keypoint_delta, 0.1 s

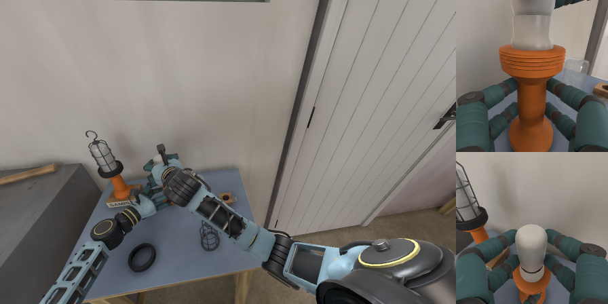R -227 387 433, -55 35 76, 81 0 59, 27, tips 19 -22 130, 19 21 130, -19 21 131, -19 -23 130. L -232 508 433, 52 8 85, 86 0 -52, 26, tips 19 21 130, 19 -21 130, -19 -22 131, -19 20 130. Base. Camera 580, 0 61 79, 100 0 0

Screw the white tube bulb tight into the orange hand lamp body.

R490499494530500525509499502t500520492i500470486m500470485r500531486 L500501499487500509513500493t500470486i500544470m500546468r500457471 B500500500
